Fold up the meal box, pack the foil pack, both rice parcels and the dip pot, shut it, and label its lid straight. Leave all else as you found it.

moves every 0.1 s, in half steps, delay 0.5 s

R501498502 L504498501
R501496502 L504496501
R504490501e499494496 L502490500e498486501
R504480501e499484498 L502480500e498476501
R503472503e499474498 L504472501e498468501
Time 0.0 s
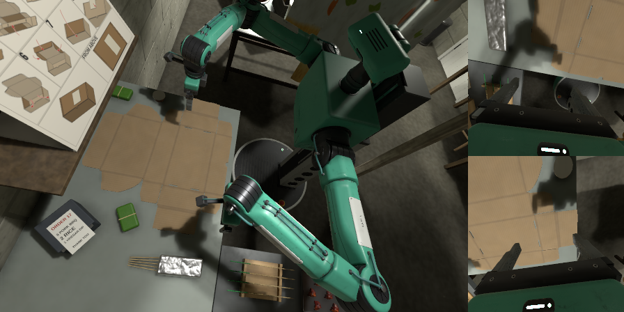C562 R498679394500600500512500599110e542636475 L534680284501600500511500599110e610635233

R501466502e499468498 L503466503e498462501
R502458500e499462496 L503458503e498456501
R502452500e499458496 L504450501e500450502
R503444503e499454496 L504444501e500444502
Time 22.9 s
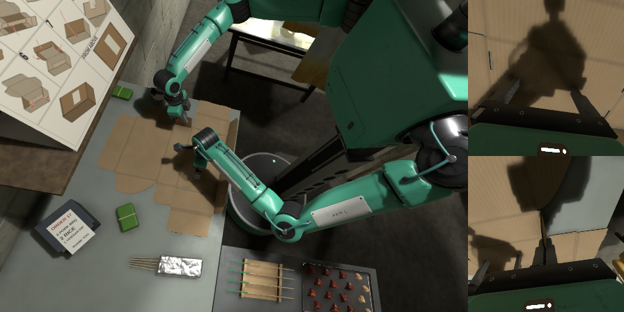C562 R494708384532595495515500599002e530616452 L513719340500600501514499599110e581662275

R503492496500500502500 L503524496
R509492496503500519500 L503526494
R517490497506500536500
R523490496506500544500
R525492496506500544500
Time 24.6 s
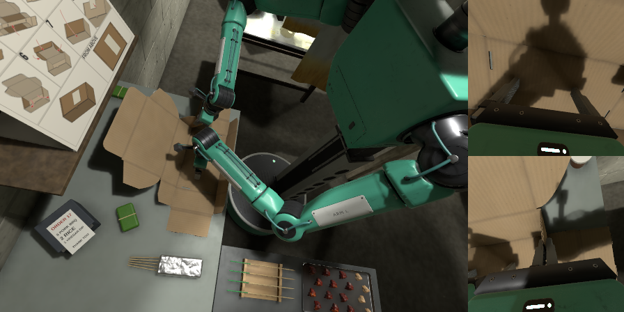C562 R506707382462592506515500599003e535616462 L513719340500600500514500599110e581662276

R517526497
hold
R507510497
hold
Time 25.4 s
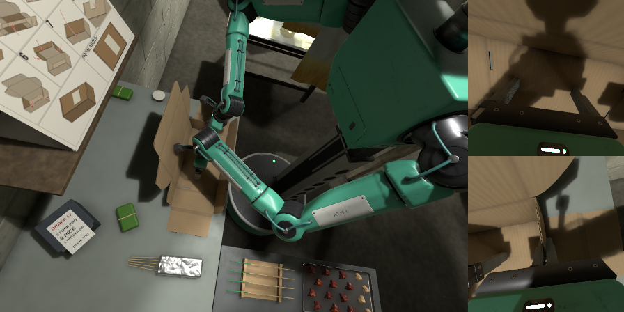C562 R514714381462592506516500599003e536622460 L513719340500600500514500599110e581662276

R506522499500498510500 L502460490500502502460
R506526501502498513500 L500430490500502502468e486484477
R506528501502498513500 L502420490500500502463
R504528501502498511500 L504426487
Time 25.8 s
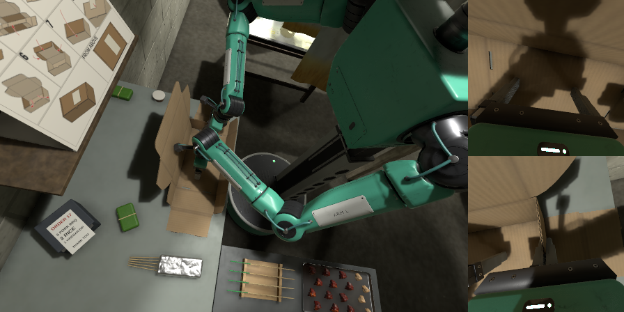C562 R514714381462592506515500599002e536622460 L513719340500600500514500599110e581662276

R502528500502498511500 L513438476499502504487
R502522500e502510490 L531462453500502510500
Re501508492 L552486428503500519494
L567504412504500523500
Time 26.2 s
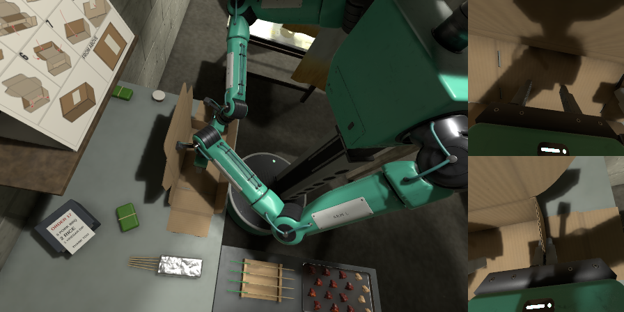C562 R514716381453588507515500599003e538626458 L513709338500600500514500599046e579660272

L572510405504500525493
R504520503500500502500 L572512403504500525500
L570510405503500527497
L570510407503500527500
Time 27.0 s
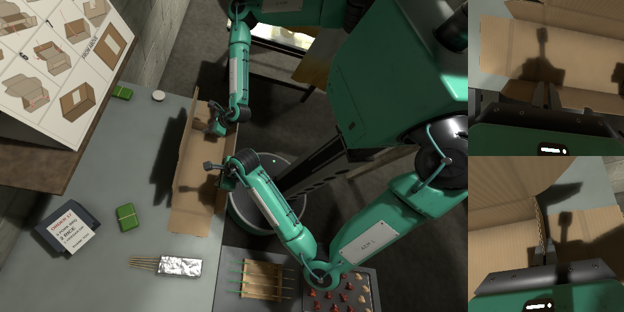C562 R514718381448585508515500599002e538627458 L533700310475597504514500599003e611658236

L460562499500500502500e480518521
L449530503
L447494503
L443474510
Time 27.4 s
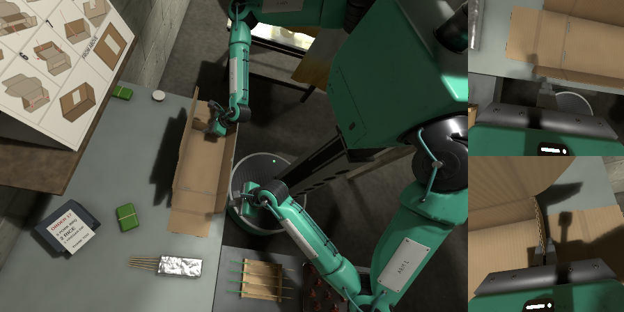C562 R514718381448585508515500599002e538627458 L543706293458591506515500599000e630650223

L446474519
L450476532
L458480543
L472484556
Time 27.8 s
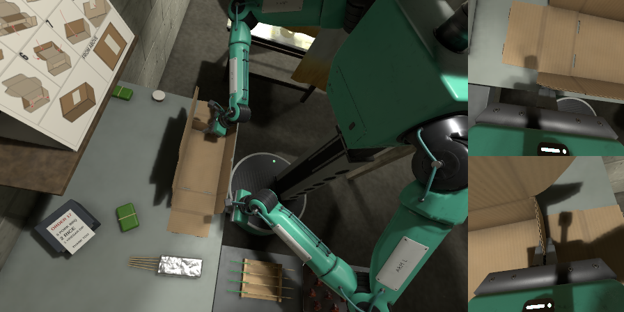C562 R514718381448585508515500599002e538627457 L533713293457590506515500599000e624652227

L485488562
L500494565
L513500563
L528506558e497520530
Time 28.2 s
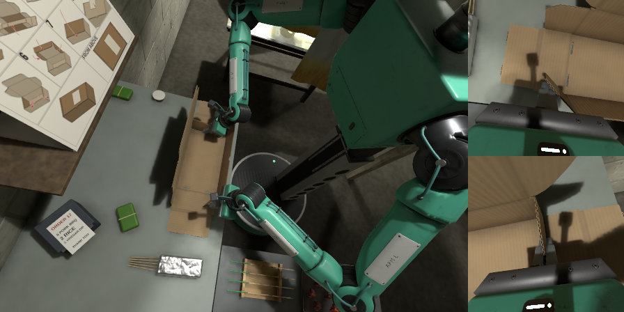C562 R514718381448585508515500599002e538627458 L524709298458590506515500599000e614656233

L540512548e508518522
L550516536e522516514
L553512524e528510505
L534472504
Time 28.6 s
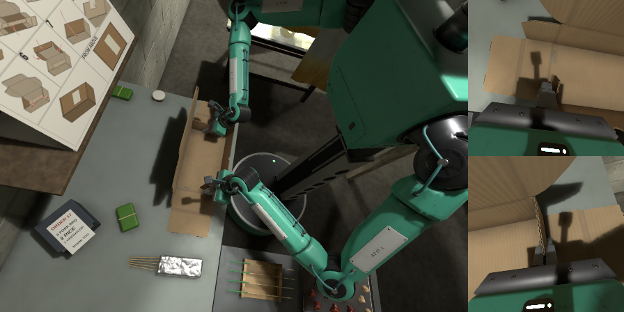C562 R514718381448585508515500599002e538627457 L521707311457590506515500599000e610661242

L511430486
L489420472503500494500
L474434463508500489500
L449462446516502480500
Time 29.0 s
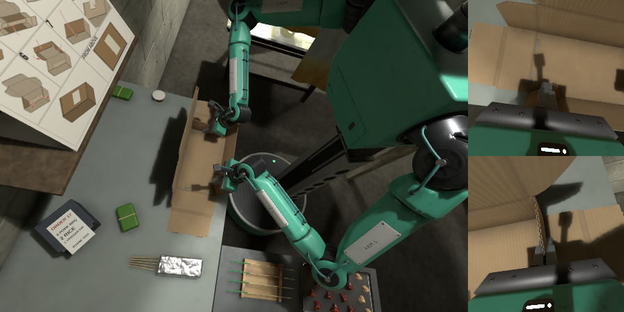C562 R514718381448585508515500599002e538627457 L532710321458590506515500599000e613664245

L427490432523504474500
L414502423528504468500
L412506423528504468500
L413518431529504475500
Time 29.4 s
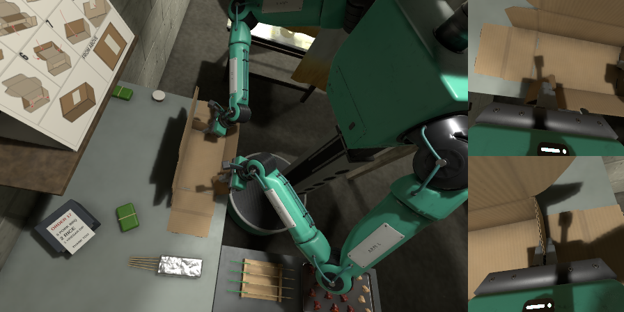C562 R514718381448585508515500599002e538627457 L530695316461591509515497599000e611660240

L415534444530502483500
L413550454530502489500
L411560464530500493500
L409558488527498497500
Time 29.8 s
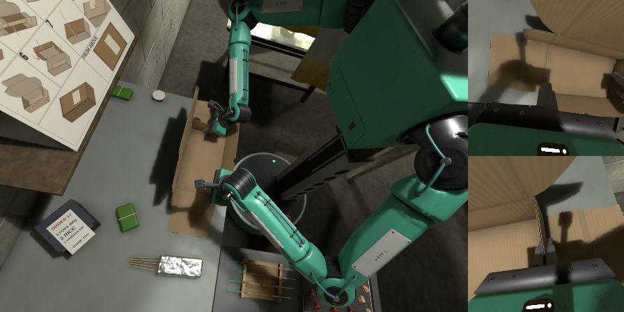C562 R514718381448585508515500599002e538627458 L516694302479595524515478596000e601653235

L414548517524498500500
L446530551531500499500
L488516569535500496500
L531506544521500496500
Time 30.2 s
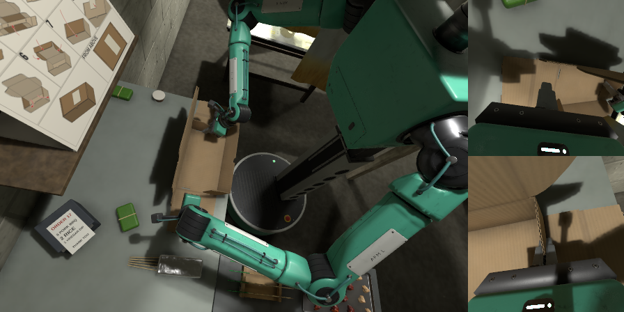C562 R514718381448585508515500599002e538627458 L497703290491588546513455589000e589651241

L559500511502500498500
L569500500487498506500
L565502510474494511500
L557502524462490521500
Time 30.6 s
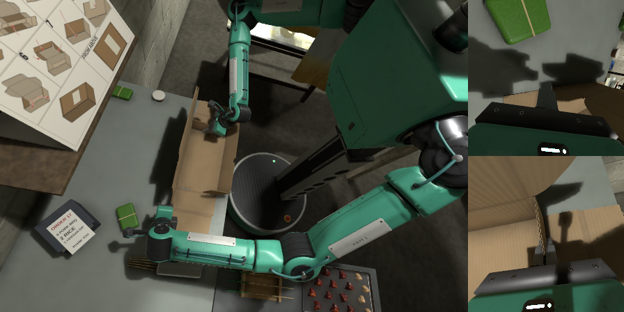C562 R514718381448585508515500599002e538627457 L482711298493573568511433574000e577651255

L547500533456486531500
L537500543453488536500
L528500550450490540500
L517498554453492536500
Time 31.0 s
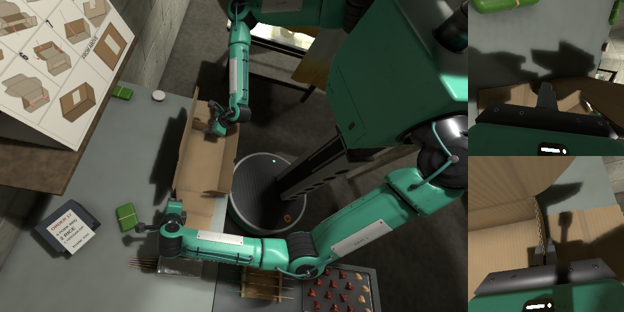C562 R514718381447585508515500599002e538627458 L495712300489578561512440579000e592657248

L508498558459496527500
L491498561469498515500
L474498562481500507500
L457500555
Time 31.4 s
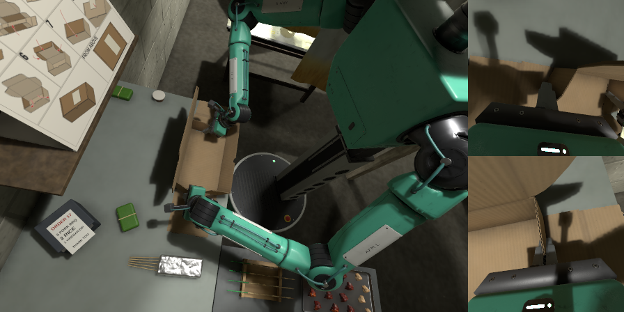C562 R514718380447585508515500599002e538627458 L503712307467588534515469594000e604662246

L456496543498500500510
L484466520501500504500
L521436498501500508515
L541426485502500511500e526496460
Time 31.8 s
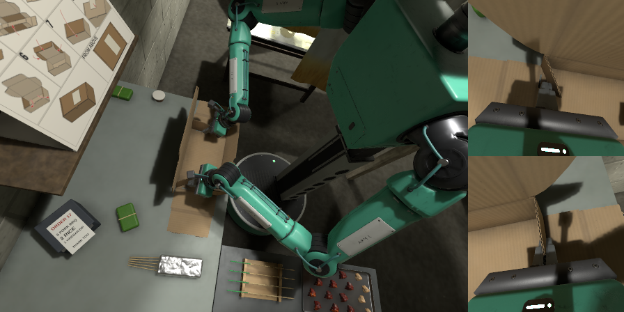C562 R514718380447585508515500599002e538627457 L503711319451586509514498599000e601666258

L548430480502500511515
L555448465501500506500
L564466449499500504517
L573482434
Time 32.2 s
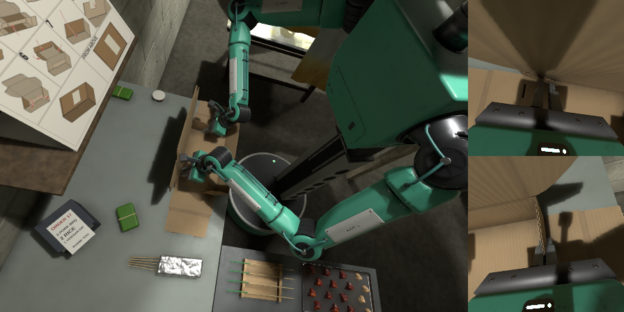C562 R514718380447585508516500599002e538627457 L499705326448585507515500599018e598666261

L574490430
L547498456
L517500485
L500500500
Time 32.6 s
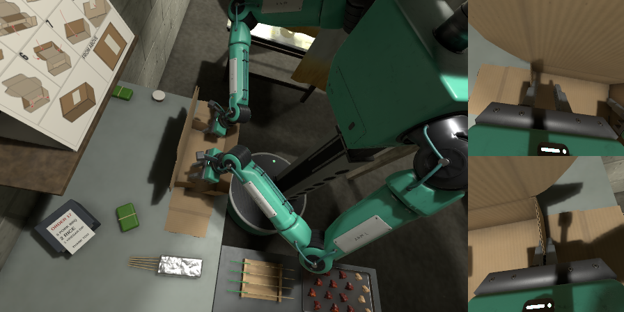C562 R514718380447585508516500599002e538627457 L511693319443582508515500599050e607665250

hold
hold
hold
L498538498
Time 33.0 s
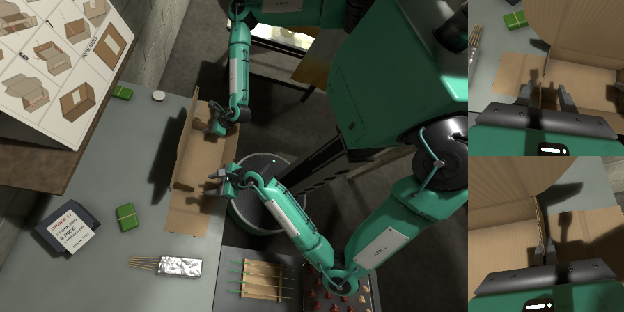C562 R514718380447585508516500599002e538627457 L521692309443582508515500599051e617662240

L494574497500502500497
L494584497e513506506
L492572499500500500496e505506507
L487558502
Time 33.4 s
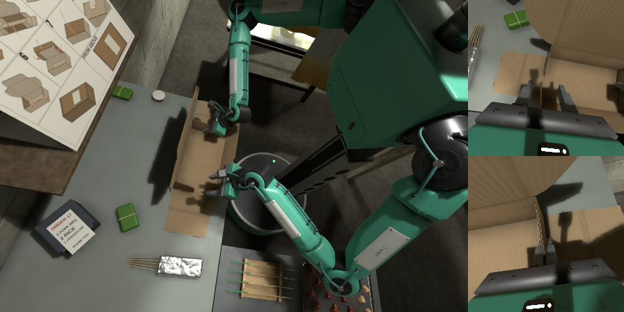C562 R514718380447585508516500599002e538627457 L521692309443582508515500599051e617662240

L479540504500500500497
L464520506
L456506506500500500496
L459506505
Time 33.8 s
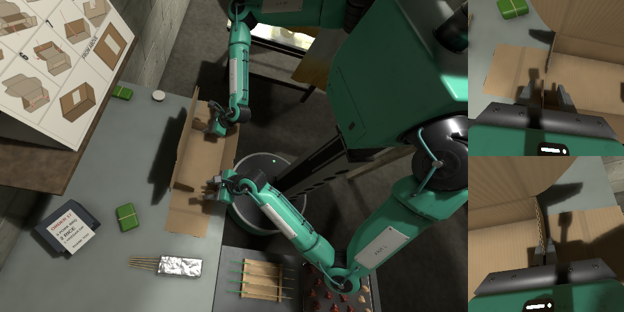C562 R514718380447585508516500599002e538627457 L519709308443582508515500599044e620664242

L462510505502500500493
L467512504
L471512503
L483508503
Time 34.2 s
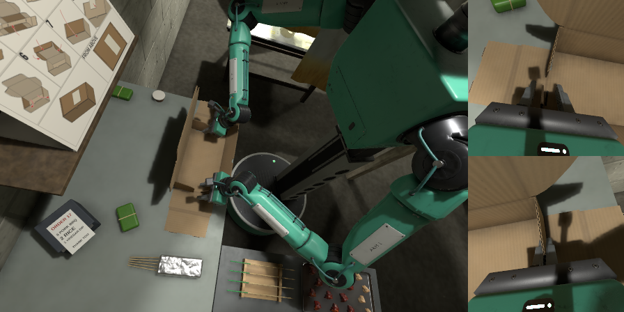C562 R514718380447585508516500599002e538627457 L511713310443582508515500599037e615665246

L496504501
hold
L502502500500500502470
hold
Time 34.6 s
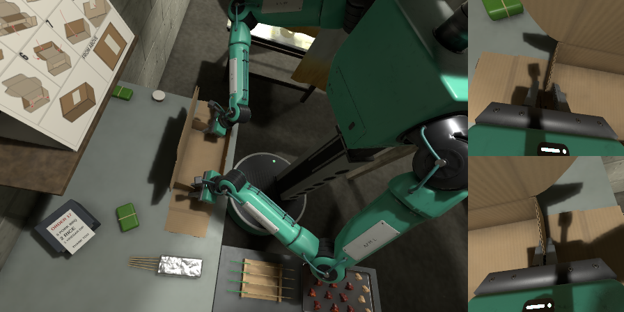C562 R514718380447585508516500599002e538627457 L505715311444582509515500599030e610665249

L502502500500500500500
hold
hold
hold
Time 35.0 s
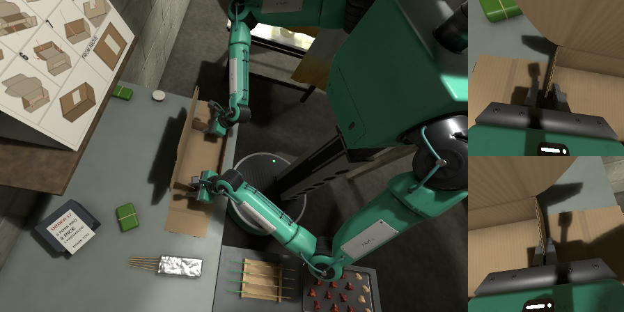C562 R514718380447585508516500599002e538627457 L504715311443582509515500599016e609666250

hold
L501510494
L501516494
L501518494
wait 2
R504508503500498500517 L501520494
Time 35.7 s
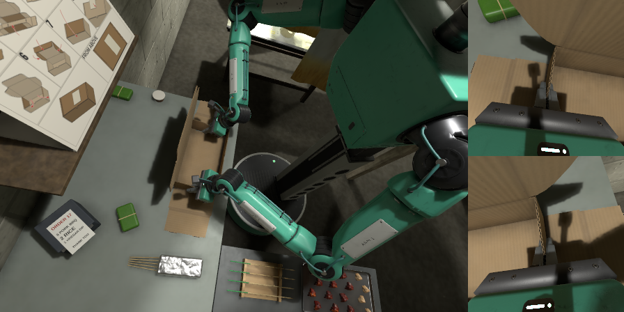C562 R514718380447585508516500599002e538627457 L504715312443582509516500599003e609666250

R500496502500498500532 L501522492
R498486489499498492500
R492476476497500481522e481476491 L501522492
R492472466496502477500e477472484
R490472464498502479500
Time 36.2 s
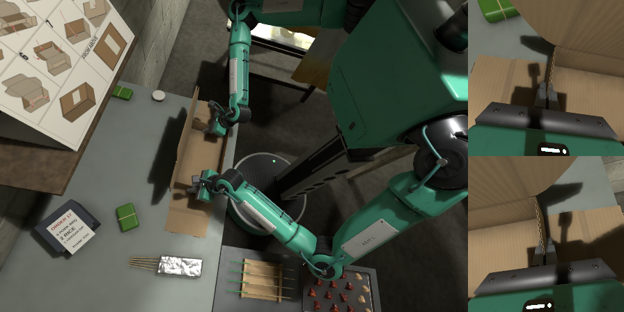C562 R514718380447585508516500599002e538627457 L504715312443582509516500599003e609666250

R488482455499500494500
R481494446502500511500
R471500446503500517500
R460500454501500514500e487506449
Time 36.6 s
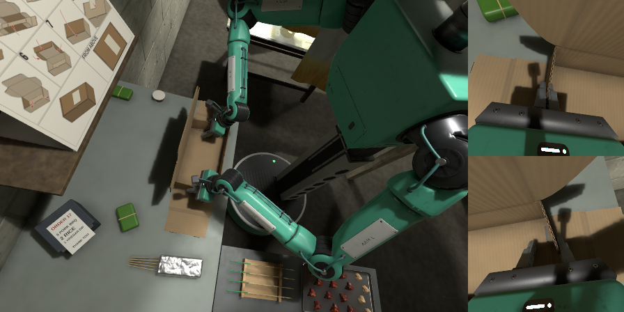C562 R513714378455589507515500599050e535623456 L504715312444582509516499599003e609666250

R449500466500500510500e487496461
R451492479501498504490
R489464496499498492500
R528434511497500483489
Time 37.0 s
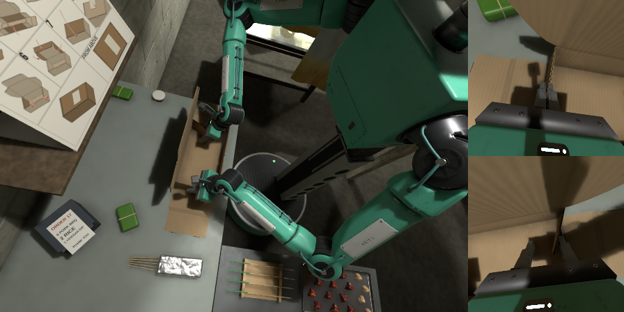C562 R509711367455589508516500599050e532625447 L504715312444582509516499599003e609666250

R553424522496500479500e495458548
R564432526496500477491e499460549
R582458539496500475500e510476555
R601482551498500477491e523492563
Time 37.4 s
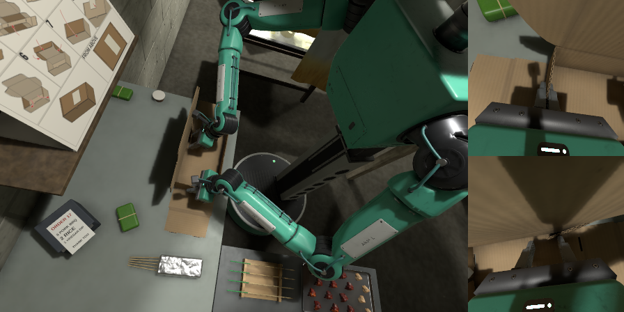C562 R501708362453588508516500599040e530623442 L504715311444582509515500599003e609666250

R613498561498500479500e533502567
R616504564498500477495e537502568
R616506564498500477500e541504566
R609510558498500479495e542506562
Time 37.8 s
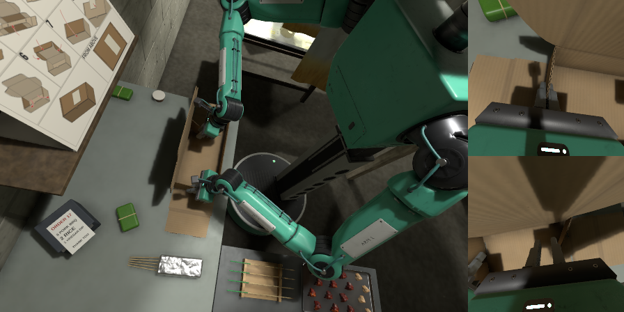C562 R512695366466594505515501599020e530615453 L504715311444582509515500599003e609666250

R581528545499502486500e535512545
R547550531500502490500e526518525
R516570515499500494500e519526506
R493578507e511528494
